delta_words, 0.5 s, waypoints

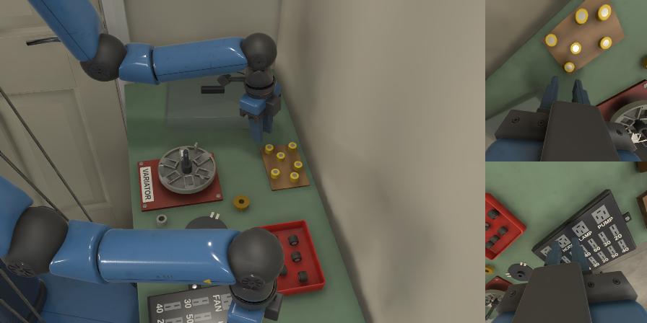R 37 805 325, 0 100 0, -29 0 -96, 22. L 74 853 812, 9 99 -6, -59 0 -81, 28. Base. Camera 908, 3 76 64, 100 -3 0

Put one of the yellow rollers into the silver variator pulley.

R right 0 L right 9 down 16 near 11 tipnear 1 ccw 3 tipright 2 B500500500
